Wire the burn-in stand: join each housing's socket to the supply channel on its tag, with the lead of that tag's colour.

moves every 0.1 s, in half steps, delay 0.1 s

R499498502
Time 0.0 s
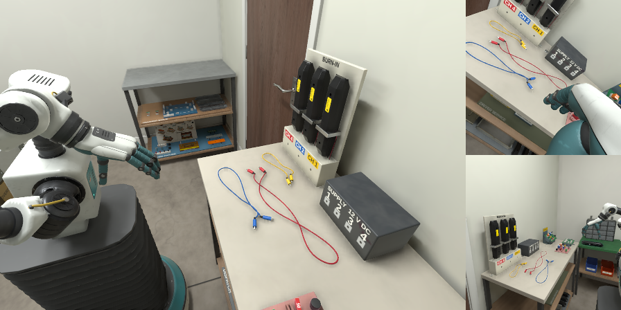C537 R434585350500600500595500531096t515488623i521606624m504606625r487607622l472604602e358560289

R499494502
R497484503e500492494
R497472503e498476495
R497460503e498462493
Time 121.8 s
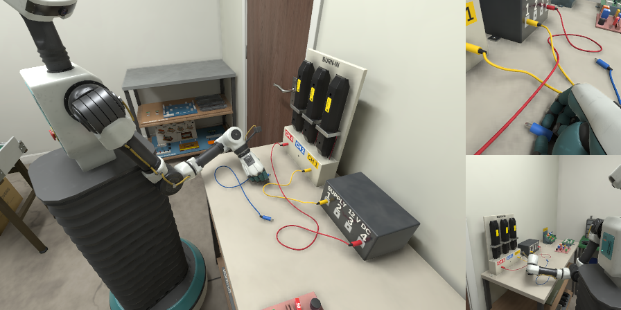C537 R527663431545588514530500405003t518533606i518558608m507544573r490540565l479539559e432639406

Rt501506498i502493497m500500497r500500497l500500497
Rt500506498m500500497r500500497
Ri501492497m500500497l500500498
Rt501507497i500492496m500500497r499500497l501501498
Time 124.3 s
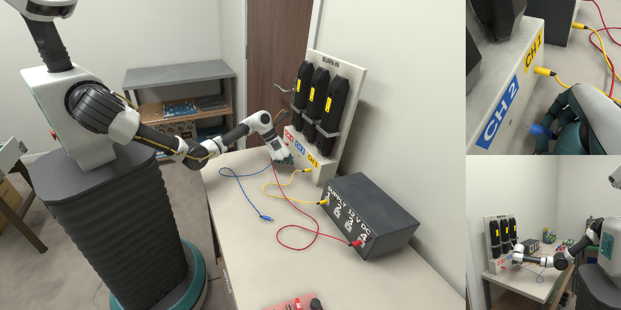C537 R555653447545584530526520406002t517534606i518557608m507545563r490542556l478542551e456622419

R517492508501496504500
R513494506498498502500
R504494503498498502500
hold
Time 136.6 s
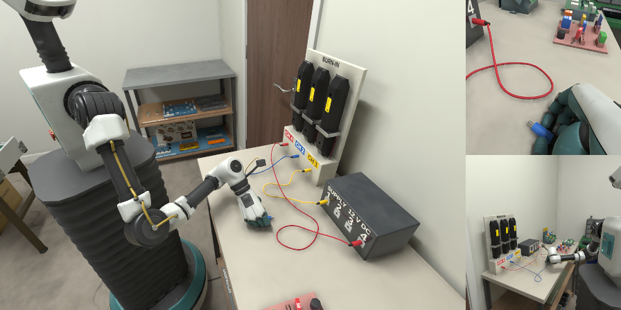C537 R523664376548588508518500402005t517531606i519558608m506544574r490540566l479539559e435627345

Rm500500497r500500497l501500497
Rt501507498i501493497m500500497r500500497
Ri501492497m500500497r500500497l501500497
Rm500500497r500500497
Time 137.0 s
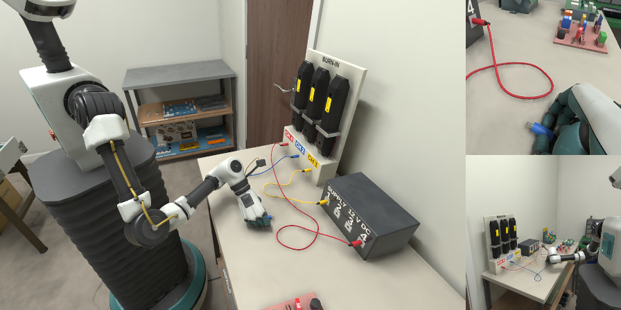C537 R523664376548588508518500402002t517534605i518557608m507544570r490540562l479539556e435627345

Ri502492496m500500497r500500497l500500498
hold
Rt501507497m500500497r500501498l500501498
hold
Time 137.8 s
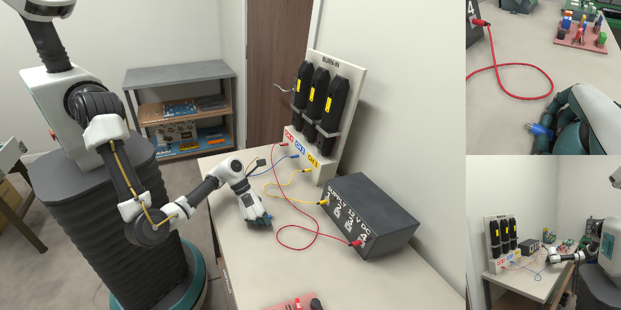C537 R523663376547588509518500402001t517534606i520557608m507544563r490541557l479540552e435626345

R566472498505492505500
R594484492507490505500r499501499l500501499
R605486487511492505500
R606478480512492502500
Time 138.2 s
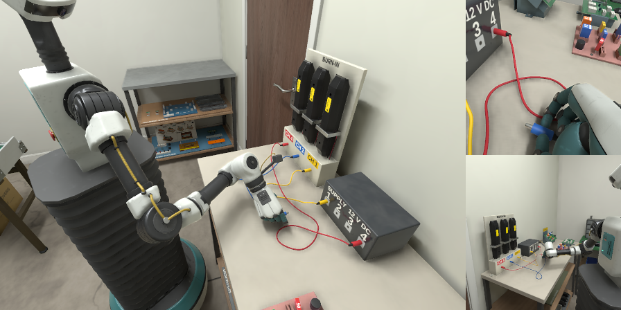C537 R537658375544589515523505403002t517534606i520557608m507545562r490542556l478542551e446619343

R603468473514494500500
R597462469514496498500
R585462469514498496500
R567474475513500494500t503506498i501491495r500501500
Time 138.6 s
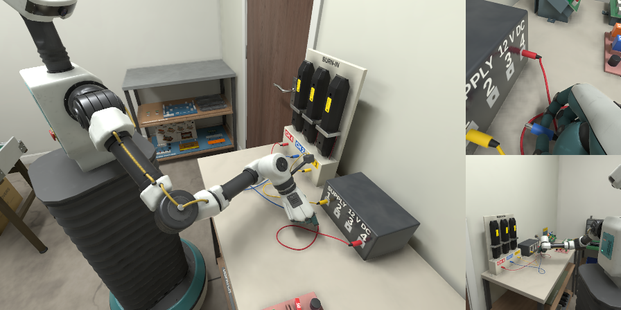C537 R558653370542587525526515405002t517535606i520557608m507545562r490542556l478542550e457611344

R549498488509500495500
R530516500506500497500
R513514504
hold
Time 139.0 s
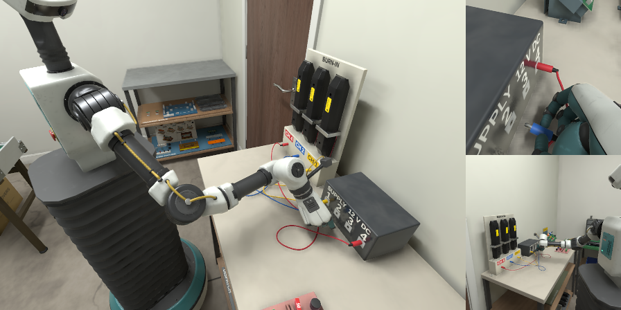C537 R568653368544584531527521406002t518534606i520557608m507545562r490543556l478542550e462611350

hold
hold
hold
hold
R494496501
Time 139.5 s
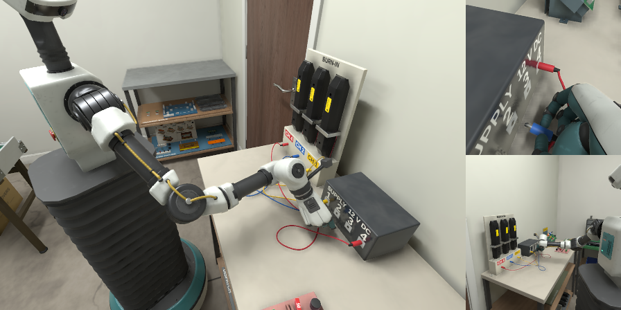C537 R568653368544584531527520406002t518534606i520557609m507545562r490543556l478542550e462611351

hold
hold
hold
hold
R506494503497496506500
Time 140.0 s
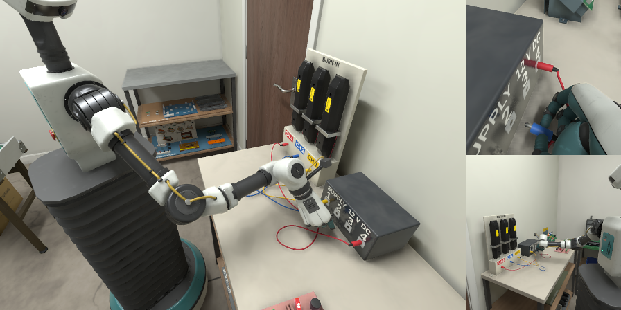C537 R568653368544584531527520406002t518534606i520557609m507545562r490543556l478542550e462611350

R513492506496490513500
R517492510496488515500
R513494508496490515500
R507496505
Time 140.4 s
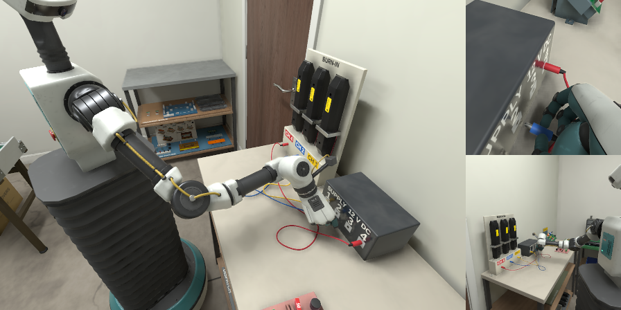C537 R570653368537588531530520407002t518534606i520557609m507545562r490543556l478542550e465611355

hold
hold
hold
hold
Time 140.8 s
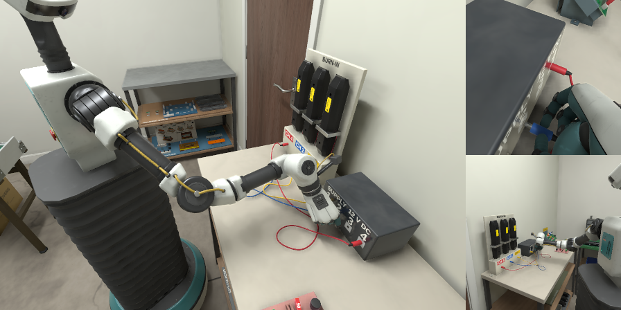C537 R571653369532589531532520407002t518534606i520557609m507545562r490543556l478542550e467611359

hold
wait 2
R500496502
R502496502
R504496503
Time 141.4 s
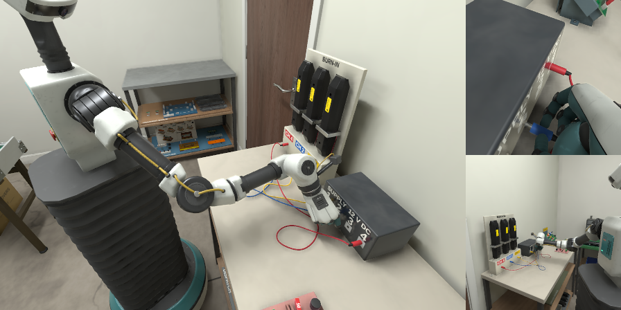C537 R571653369533589531532520407002t518534606i520557609m507545562r490543556l478542550e467611359

R504496503
R504496503
R504494503
R504494503
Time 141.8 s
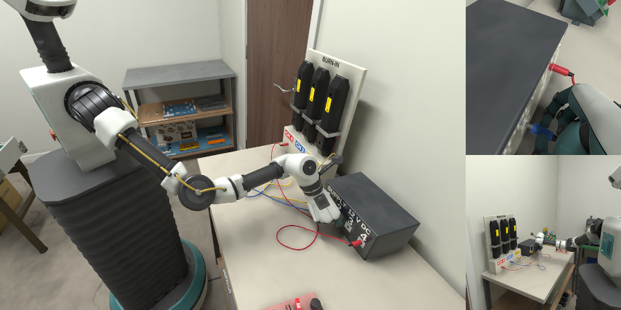C537 R572653369532589531531520407002t518534606i520557608m507545562r490543556l478542550e468611361

hold
hold
R498496502
hold
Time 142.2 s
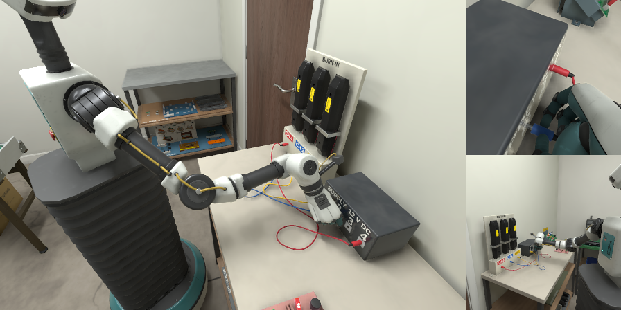C537 R572653369533589531531520407002t517534606i520557608m507545562r490543556l478542550e468611362

hold
hold
hold
hold
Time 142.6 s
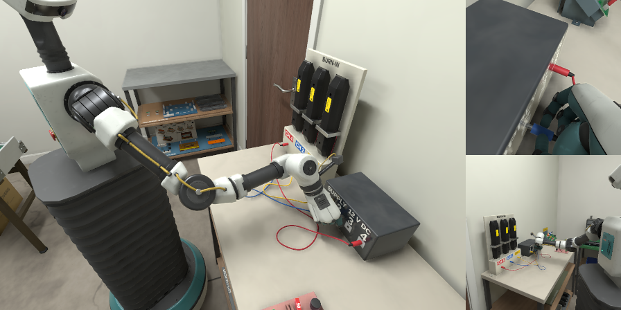C537 R572653369533589531532520407002t518534606i520557608m507545562r490543556l478542550e468611361

R501494504498500502500t504511495i501487491m500500501l500500501
R501492504497502508500t505518491i503482486
R503490506497504510500t505518490i503481485
R505492507t505519490i504480485
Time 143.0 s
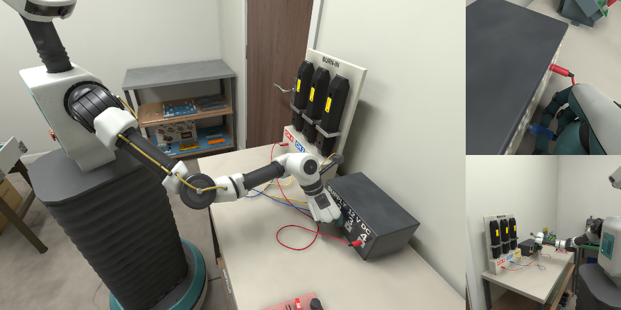C537 R572653369531590530531520407002t518534606i520556608m507545563r490543556l478542551e469611363

R507494507i505481486
R507492507
R509492509
R511492509
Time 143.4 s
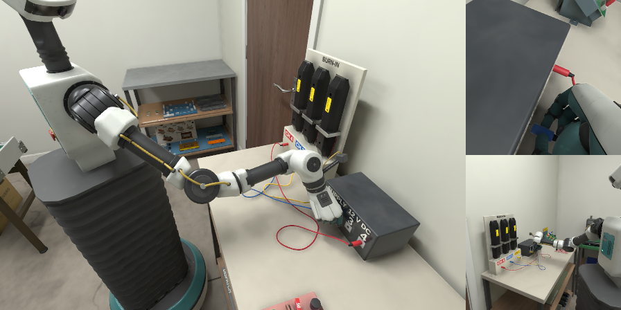C537 R573652370528592529528520406001t518535606i518556608m507545563r490543556l478542551e471611367

R511492511
R514492512
R516492514
R516492516
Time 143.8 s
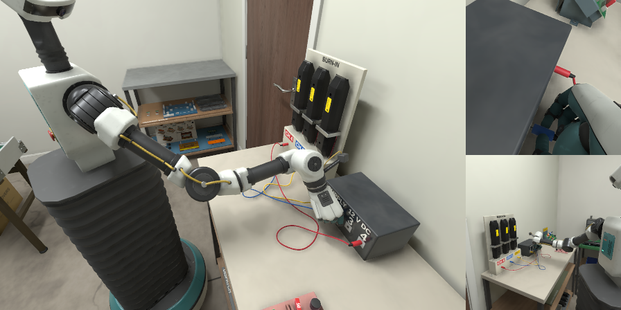C537 R573652370528592528528520406001t517535606i518557608m507545563r490543556l478542551e472610369

R516492516t503519489m500500499
hold
hold
hold
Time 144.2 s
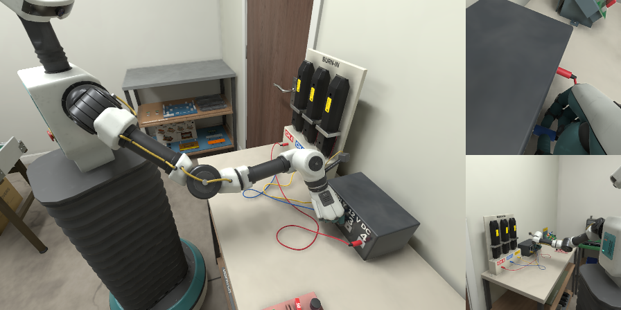C537 R574652370528592528528520406001t515535605i518557609m507545562r490543556l478542551e473610371

hold
R512494515503496492500
R512496515506492481500
R514496514506492481500
